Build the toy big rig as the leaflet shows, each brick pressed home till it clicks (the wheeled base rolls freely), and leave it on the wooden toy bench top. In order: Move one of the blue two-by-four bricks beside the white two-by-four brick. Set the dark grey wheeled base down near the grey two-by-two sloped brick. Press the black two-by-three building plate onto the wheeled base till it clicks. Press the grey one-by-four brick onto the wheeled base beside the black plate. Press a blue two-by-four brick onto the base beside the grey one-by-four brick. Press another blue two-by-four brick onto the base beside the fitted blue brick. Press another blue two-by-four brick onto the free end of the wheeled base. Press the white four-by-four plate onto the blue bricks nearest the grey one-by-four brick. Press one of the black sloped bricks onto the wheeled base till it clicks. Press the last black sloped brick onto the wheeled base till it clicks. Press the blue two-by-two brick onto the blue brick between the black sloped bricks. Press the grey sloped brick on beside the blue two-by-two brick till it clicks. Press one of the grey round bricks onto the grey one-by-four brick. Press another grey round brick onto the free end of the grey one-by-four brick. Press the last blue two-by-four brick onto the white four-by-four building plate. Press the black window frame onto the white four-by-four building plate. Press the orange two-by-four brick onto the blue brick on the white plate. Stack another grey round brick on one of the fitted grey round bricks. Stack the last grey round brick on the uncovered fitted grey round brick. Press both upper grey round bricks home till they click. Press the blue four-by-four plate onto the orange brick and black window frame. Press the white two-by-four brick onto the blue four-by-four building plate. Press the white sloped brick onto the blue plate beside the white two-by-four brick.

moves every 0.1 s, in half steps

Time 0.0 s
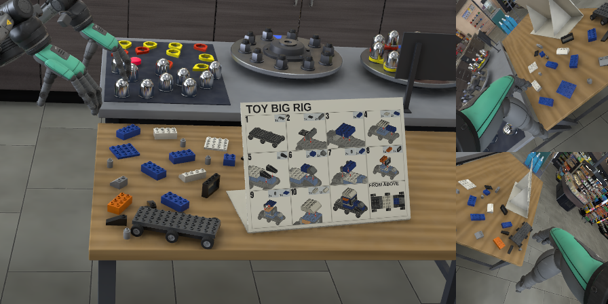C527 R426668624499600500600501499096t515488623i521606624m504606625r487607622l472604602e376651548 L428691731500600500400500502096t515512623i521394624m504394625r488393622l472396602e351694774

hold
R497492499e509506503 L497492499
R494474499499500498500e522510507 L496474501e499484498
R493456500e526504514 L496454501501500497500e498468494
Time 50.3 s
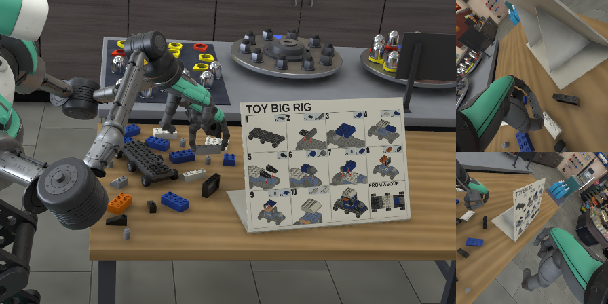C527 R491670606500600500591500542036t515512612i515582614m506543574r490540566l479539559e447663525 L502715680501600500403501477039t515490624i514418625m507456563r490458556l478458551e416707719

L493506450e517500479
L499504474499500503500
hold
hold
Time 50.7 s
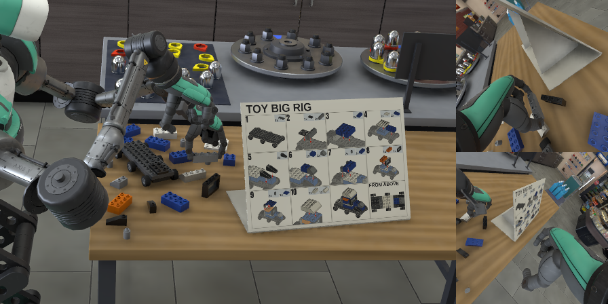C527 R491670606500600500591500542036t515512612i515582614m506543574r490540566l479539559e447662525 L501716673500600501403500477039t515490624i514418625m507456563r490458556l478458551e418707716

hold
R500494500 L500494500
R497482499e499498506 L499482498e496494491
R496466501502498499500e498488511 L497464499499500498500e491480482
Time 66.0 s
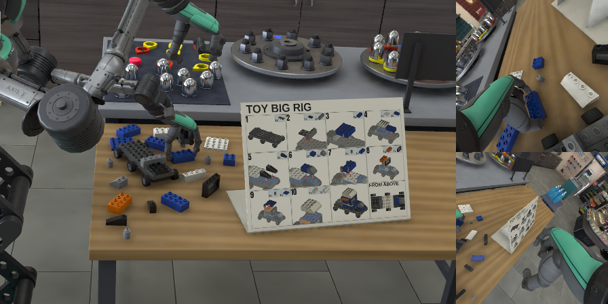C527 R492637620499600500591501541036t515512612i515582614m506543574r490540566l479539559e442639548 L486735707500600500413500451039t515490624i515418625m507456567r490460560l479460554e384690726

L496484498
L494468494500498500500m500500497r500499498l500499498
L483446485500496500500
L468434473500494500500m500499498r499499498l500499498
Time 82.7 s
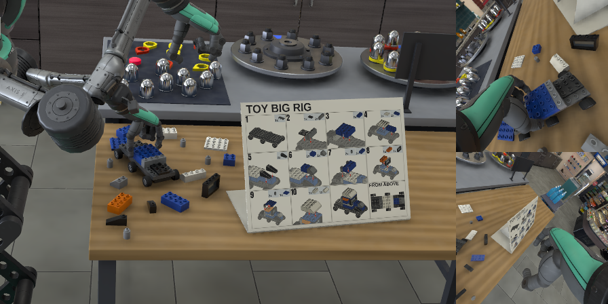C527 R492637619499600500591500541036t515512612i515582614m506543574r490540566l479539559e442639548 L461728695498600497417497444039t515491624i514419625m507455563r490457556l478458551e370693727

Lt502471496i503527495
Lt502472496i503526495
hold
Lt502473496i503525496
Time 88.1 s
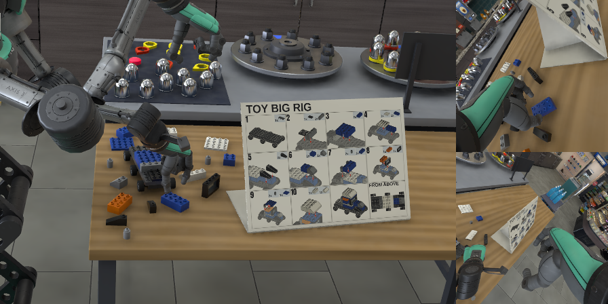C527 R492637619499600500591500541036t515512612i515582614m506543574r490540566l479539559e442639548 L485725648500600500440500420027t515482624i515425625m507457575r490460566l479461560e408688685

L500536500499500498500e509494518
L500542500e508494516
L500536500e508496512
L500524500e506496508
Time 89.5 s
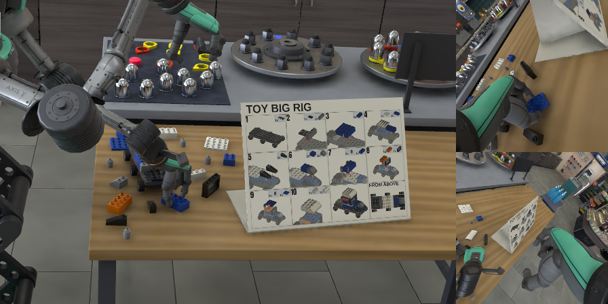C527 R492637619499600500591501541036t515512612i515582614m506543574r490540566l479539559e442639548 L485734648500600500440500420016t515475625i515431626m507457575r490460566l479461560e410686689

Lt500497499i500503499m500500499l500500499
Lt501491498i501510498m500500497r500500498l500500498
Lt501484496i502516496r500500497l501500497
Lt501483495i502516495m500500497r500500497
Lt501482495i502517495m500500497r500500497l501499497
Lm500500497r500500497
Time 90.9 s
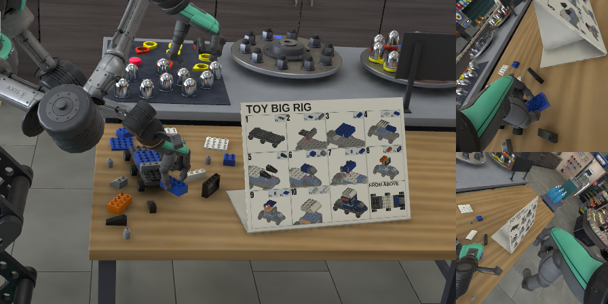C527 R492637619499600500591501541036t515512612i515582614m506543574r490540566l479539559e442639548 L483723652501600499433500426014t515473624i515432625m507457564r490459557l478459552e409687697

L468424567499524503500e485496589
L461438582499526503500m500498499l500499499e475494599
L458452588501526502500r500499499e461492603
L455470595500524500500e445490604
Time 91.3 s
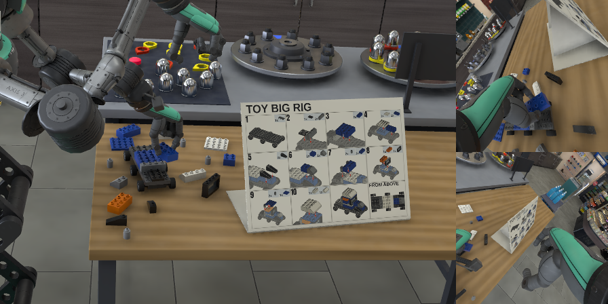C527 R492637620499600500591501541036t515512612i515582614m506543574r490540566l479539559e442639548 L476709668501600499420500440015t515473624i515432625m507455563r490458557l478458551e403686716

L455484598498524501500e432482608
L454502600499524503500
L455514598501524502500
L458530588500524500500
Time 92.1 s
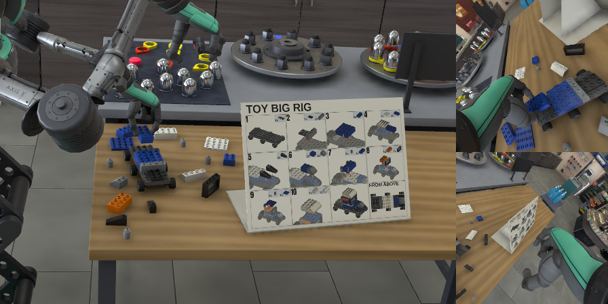C527 R492637620499600500591500541036t515512612i515582614m506543574r490540566l479539559e442639548 L460717700500600498406499466015t515473624i515432625m507455563r490458556l478458551e373672750

hold
L500500500
hold
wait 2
L501508497
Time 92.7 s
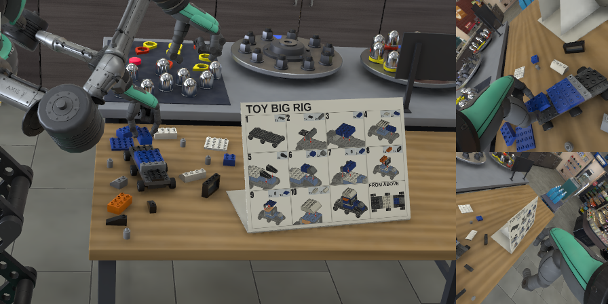C527 R492637620499600500591501541036t515512612i515582614m506543574r490540566l479539559e442639548 L460717700500600499406500467015t515473624i515432625m507455563r490458556l478458551e373672750

L501518497502500499500
L501524497
L499524498
L499522498
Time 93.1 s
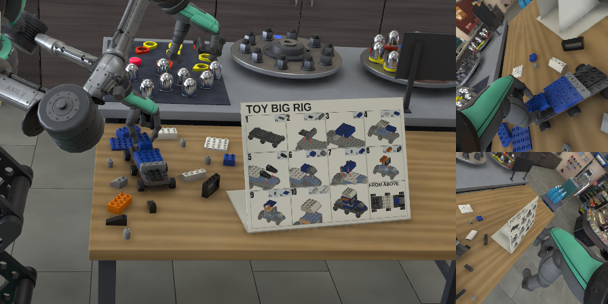C527 R492637620499600500591501541036t515512612i515582614m506543574r490540566l479539559e442639548 L460722700500600500405500467015t515473624i515432625m507455563r490458556l478458551e372674749

L500516500
hold
hold
hold
L501500497
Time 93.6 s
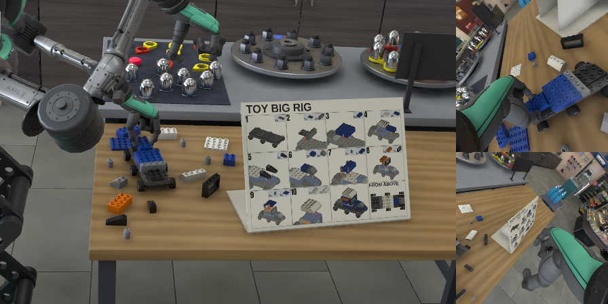C527 R492637620499600500591501541036t515512612i515582614m506543574r490540566l479539559e442639548 L460724700501600499406500467015t515473624i515432625m507455563r490458556l478458551e372674749

L501502497499500498500
L501502497
L500502500
L500504500
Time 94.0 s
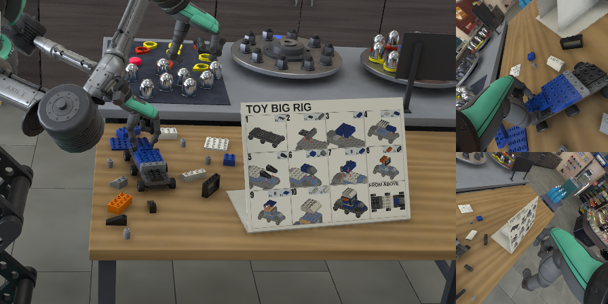C527 R492637620499600500591501541036t515512612i515582614m506543574r490540566l479539559e442639548 L460724699501600499406501467015t515473624i515432625m507455563r490458556l478458551e372674748

L500506500
hold
hold
hold
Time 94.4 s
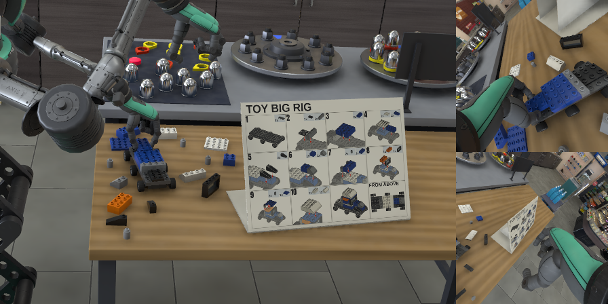C527 R492637619499600500591500541036t515512612i515582614m506543574r490540566l479539559e442639548 L460725699501600499406501467015t515473624i515432625m507455563r490458556l478458551e372675748

L500506500t502473491i504526491m500501501
L500510500t504464485i506534485
L500514500t504463484i506535484r500499500
L498518501
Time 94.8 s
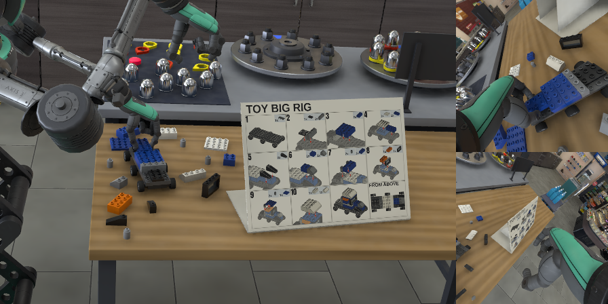C527 R491637619500600500591500541036t515512612i515582614m506543574r490540566l479539559e442639548 L460726699502600499405502467013t515473624i515433625m507456563r490457556l478458551e371675748

L499522503501500502500m500499499
L499526503
L499530503
L499530503
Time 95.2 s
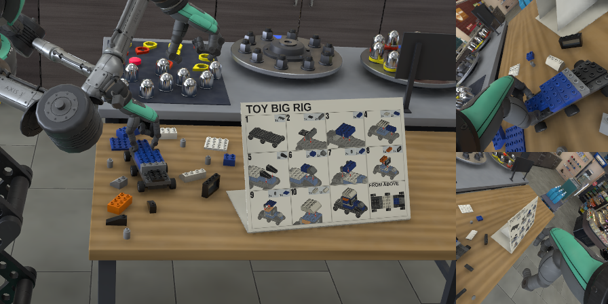C527 R491636619500600500591500541036t515512612i515582614m506543574r490540566l479539559e442639548 L461726699502600499405502467014t515473624i515433625m507455562r490457556l478458551e371675748

hold
hold
hold
L498522504
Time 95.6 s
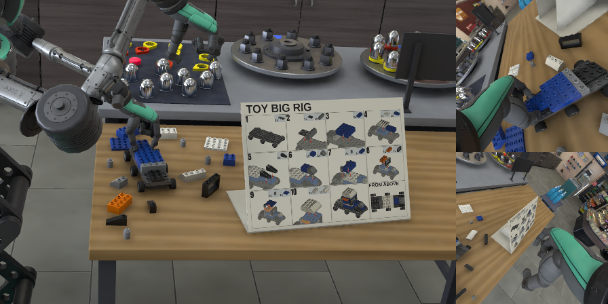C527 R491637619500600500591500541036t515512612i515582614m506543574r490540566l479539559e442639548 L461727699502600499405502467014t515472624i515433625m507455562r490457556l478458551e371675748

L498514504e501496504
L498508504
L499502503t503472490i504527490
Lt501490498i501510498
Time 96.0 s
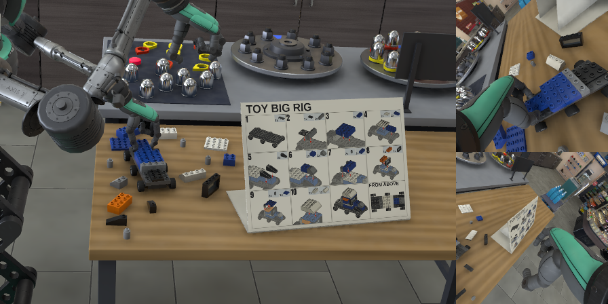C527 R492637619499600500591500541036t515512612i515582614m506543574r490540566l479539559e442639548 L460726699501600499406501467014t515473624i515433625m507455562r490457556l478458551e372675748

Lt500501500i500499500
Li501499500
Lt500501500i500498500
Lt500502500i500498500
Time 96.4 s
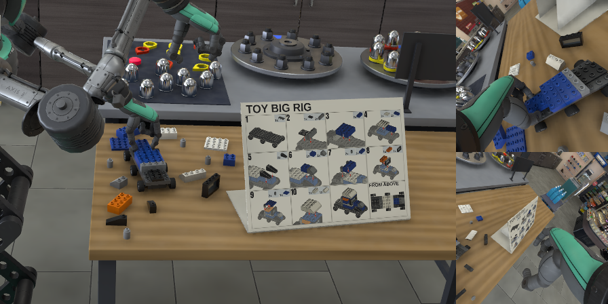C527 R492637619499600500591500541036t515512612i515582614m506543574r490540566l479539559e442639548 L460726699501600499405501467018t515475624i515430625m507455562r490457556l478458551e372675748

Lt500506500i500495500m500501502r500501501l500501501
Lt500508500i500493500m500501505r500500503
Lt500506500i500492500m500501506r500502506l501502505
Lt500502500i500497500m500500506r500501504l501501503
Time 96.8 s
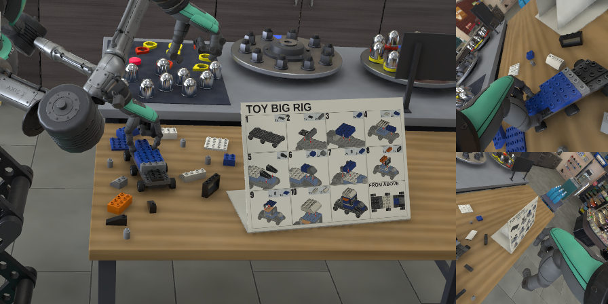C527 R492637620499600500591501541036t515512612i515582614m506543574r490540566l479539559e442639548 L460727699501600499405501467028t515482624i515423625m507456568r490458560l478460554e372675748

L500498500i500501500m499500506r500503504
Lt500499500i500503500m499501505r500502503l500501504
Lm500501504r500501503
Lr500500502
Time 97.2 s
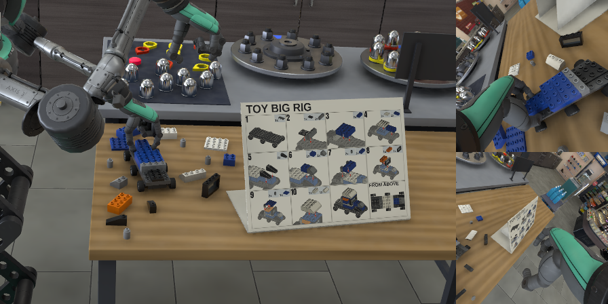C527 R492637620499600500591500541036t515512612i515582614m506543574r490540566l479539559e442639548 L460727699501600499405501467025t515481624i515425625m506457574r490460564l478461558e372675748

Lr500500502l501500502
L500496500r500500502
L500482500
L500466500
L500458500
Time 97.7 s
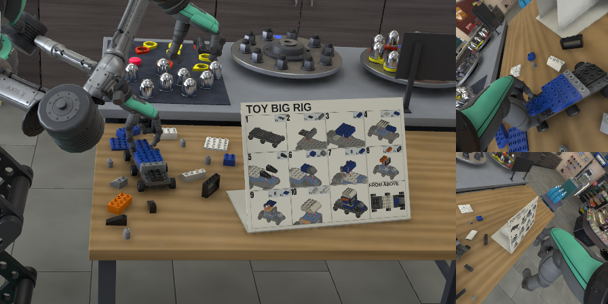C527 R492637620499600500591501541036t515512612i515582614m506543574r490540566l479539559e442639548 L460723699501600499405501467025t515481624i515426625m507457574r490460566l479461559e372674749

L500460500
L500476500
hold
hold
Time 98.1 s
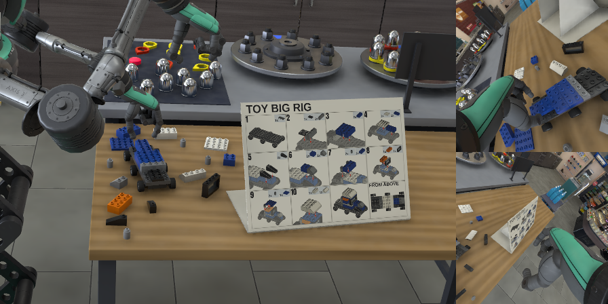C527 R492637620499600500591501541036t515512612i515582614m506543574r490540566l479539559e442639548 L460718699501600499405501467025t515481624i515426625m507457574r490460566l479461559e373673750

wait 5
Lt500501501i500499501
Lt500507502i499491502
Lt500518501i499480501
Lt500526499i500476499
Lt501524497i501478497
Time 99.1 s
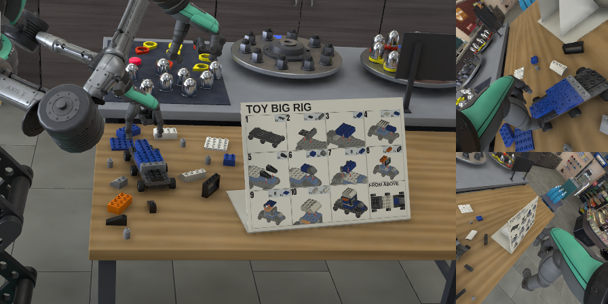C527 R492637620499600500591501541036t515512612i515582614m506543574r490540566l479539559e442639548 L460718699501600499405501467050t515497626i514407627m507457574r490460566l479461559e373673750

hold
Lt500507498
hold
hold
hold
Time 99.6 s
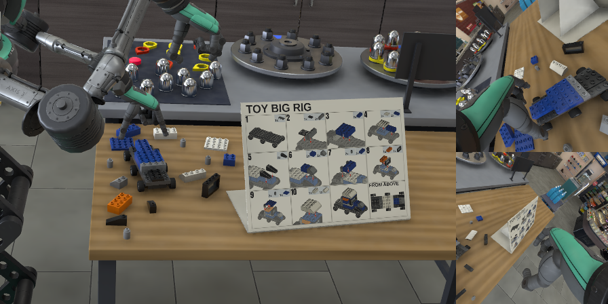C527 R492637620499600500591501541036t515512612i515582614m506543574r490540566l479539559e442639548 L460718699501600499405501467071t515512623i515395624m507457574r490460566l479461559e373673750

hold
L513494508500504500500t500492502i500502501
L528490520500508500500t500486502i500507502
L551490536500512500500t500484500i499511502
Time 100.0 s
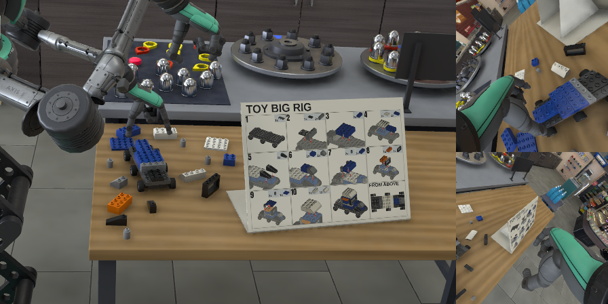C527 R492637619499600500591500541036t515512612i515582614m506543574r490540566l479539559e442639548 L464717702501600499404501471060t515503625i515399625m507457574r490460566l479461559e374672750

L567494546500516500500t500487495i500512501
L580498555500518500500t500490489i500511496
L585504559500520500500t500495492i500509492
L588512559502522499500t500498495i500508488
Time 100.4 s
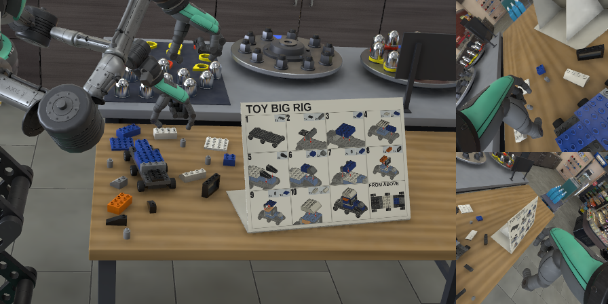C527 R492637620499600500591500541036t515512612i515582614m506543574r490540566l479539559e442639548 L481717714500600499401500484040t515490615i515415620m507457574r490460566l479461559e380670750

L588516559502522499500t500497495i500504492
L585520559500522500500
L584524557500520500500t500493496i500503502m500500499r500499499l500500499
L579532553502520499500t500500499i500501498m499500500r500499500l500499500
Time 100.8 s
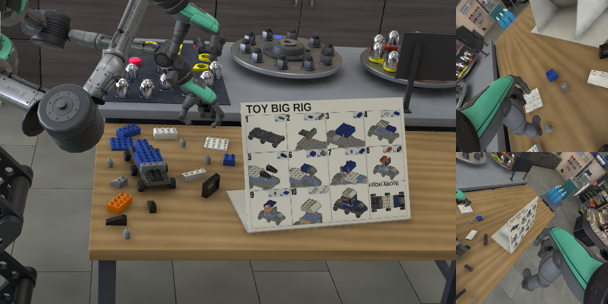C527 R492637620500600500591500541036t515512612i515582614m506543574r490540566l479539559e442639548 L499721726500600500400500499033t515485611i515418616m507457574r490460566l479461559e390670747

L567536546502518499500i500501497l500500501
L548532533502514499500m500500501l500500501
L531526520502508499500
L513516508
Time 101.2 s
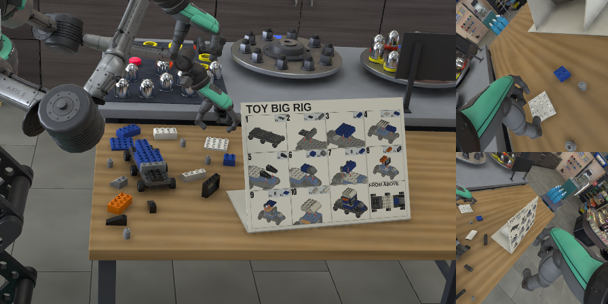C527 R492637620499600500591501541036t515512612i515582614m506543574r490540566l479539559e442639548 L508728733500600500400500508035t515488611i515419612m506457574r490459566l479461560e400670741

L503506501499502498500
hold
L498500501500500500500
L498502501
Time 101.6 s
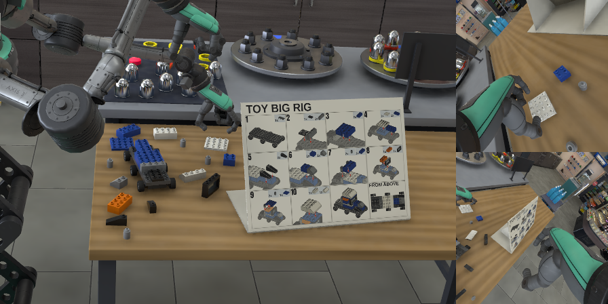C527 R492637620499600500591500541036t515512612i515582614m506543574r490540566l479539559e442639548 L508728733500600500400500509035t515488611i515419612m506457574r490459566l479461560e400670740

L501512502
L501524502500498500500
L501532502
L501536502501498497500
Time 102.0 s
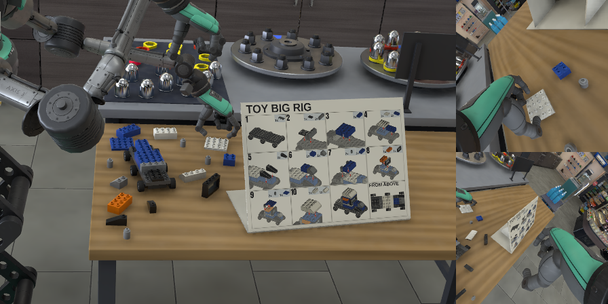C527 R492637620499600500591501541036t515512612i515582614m506543574r490540566l479539559e442639548 L508733733500600500400500508035t515488611i515419612m506457574r490459566l479461560e401671739

L498530501
L498522501
L500510500
hold
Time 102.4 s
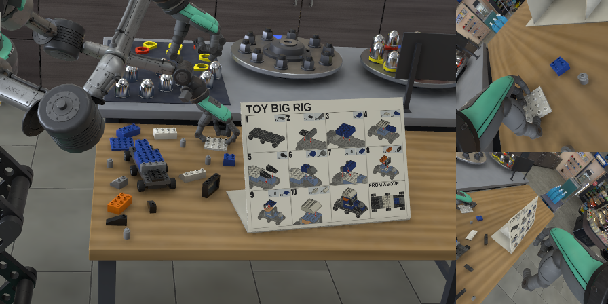C527 R492637620499600500591500541036t515512612i515582614m506543574r490540566l479539559e442639548 L508737733501600500400501507035t515488611i515419612m506457574r490459566l479461560e401673737

hold
L500502500
L500504500
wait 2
L500504500t501495495i501505496
L500506500
L500506500t499500500
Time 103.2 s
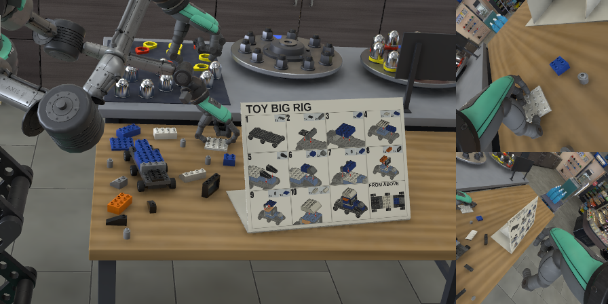C527 R492637620499600500591501541036t515512612i515582614m506543574r490540566l479539559e442639548 L508738733501600500400501507033t516486609i516419609m506457574r490459566l479461560e401673737

L500504500t498499502i500504501m500500499l500500499
Lt499495501i501508500m500500497r500500497l500500498
L498504501t500493500l501500497
Lt500495499i500503500m500500497
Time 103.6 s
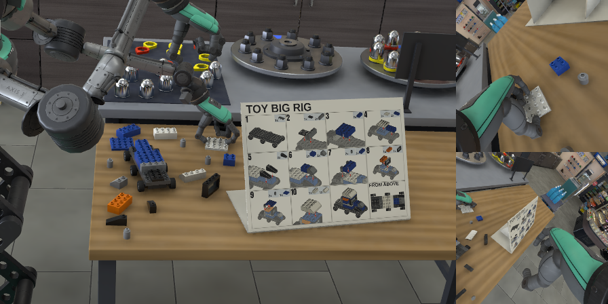C527 R492637619499600500591500541036t515512612i515582614m506543574r490540566l479539559e442639548 L509738733502600500400502507033t515487610i516421609m506457572r490459564l479461558e402673737

Lt500494500i500504500m500500497r500500497l501500497
Lm500500497
Lt501493500i501505500m500500497r500500497
Lt501493499i501506499m500500497l500499498
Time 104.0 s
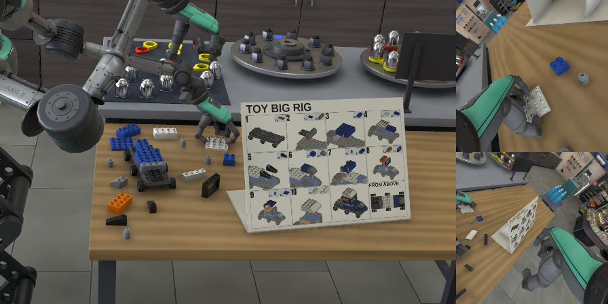C527 R492637619499600500591500541036t515512612i515582614m506543574r490540566l479539559e442639548 L508738733502600500400502507033t515486611i516421609m506457569r490460561l479461555e401673737

hold
L498502501t501492499i501507499m500499498r499499498
L496488498t501491499i501508499m500499498l500499498
L493470493501498502500t501490498i501509498m500499498r500499498e491488518
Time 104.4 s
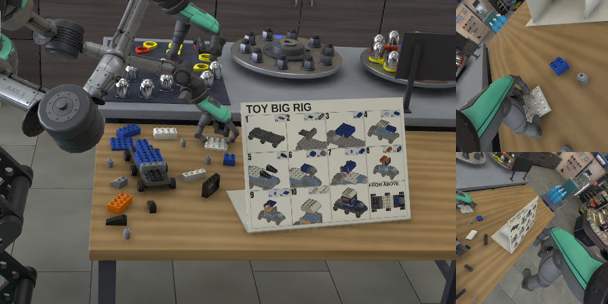C527 R492637620499600500591501541036t515512612i515582614m506543574r490540566l479539559e442639548 L508736733501600500400501507033t516486611i516421610m506456566r490459559l479459553e401673737

L480450477500492500500
L463438460500488500500m500499498r500499498l500499499
L447442442500484500500
L437450431500484500500
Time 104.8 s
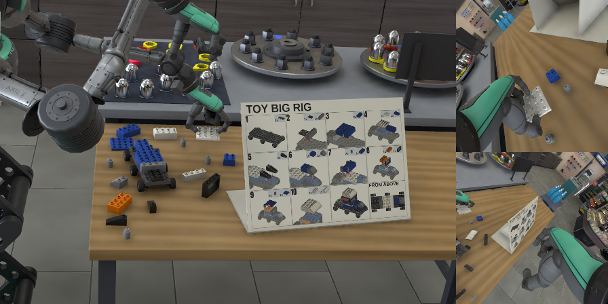C527 R492637620499600500591501541036t515512612i515582614m506543574r490540566l479539559e442639548 L500725724501600501400502498033t516486611i516421610m506455563r490458557l478458552e394671744

L433462425498484501500
L431472421498482501500m500500499r500499499l500500499
L429480420498482501500
L428486421501482502500
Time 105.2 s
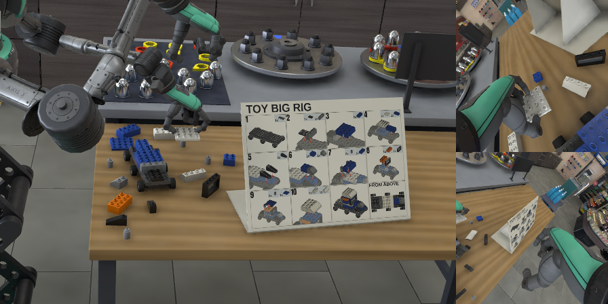C527 R492637620499600500591501541036t515512612i515582614m506543574r490540566l479539559e442639548 L485719707502600500401502485034t516486611i516421610m506455563r490457556l478458551e386673746

L427490419501484502500
L428496418501484502500
L432500423498484501500
L439504430498484501500e495526474
